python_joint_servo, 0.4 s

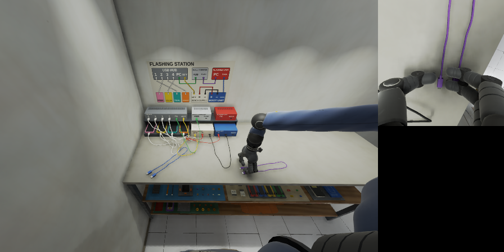R joints 97 67 -123 118 -69 -6 -45, 541 -455 5, -10 -1 -100, -99 -8 10, 18, tips 0 -21 159, 15 19 160, -15 19 160. Torso joints 755. Base. Camera 139 -21 761, 76 -11 -65, -15 -99 0
arm.servo_j([1.689, 1.164, -2.150, 2.064, -1.202, -0.110, -0.791])
arm.gripper.move(0.018)
arm.move_thumb(0.000, -0.021, 0.159)
arm.move_index(0.015, 0.019, 0.160)
arm.move_middle(-0.015, 0.019, 0.160)
torso.move(0.755)
base.move(0.000, 0.000, 0.000)

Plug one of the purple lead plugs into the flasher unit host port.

arm.servo_j([1.684, 1.162, -2.143, 2.055, -1.196, -0.112, -0.753])
arm.move_thumb(0.000, -0.020, 0.159)
arm.move_index(0.015, 0.020, 0.160)
arm.move_middle(-0.015, 0.020, 0.160)
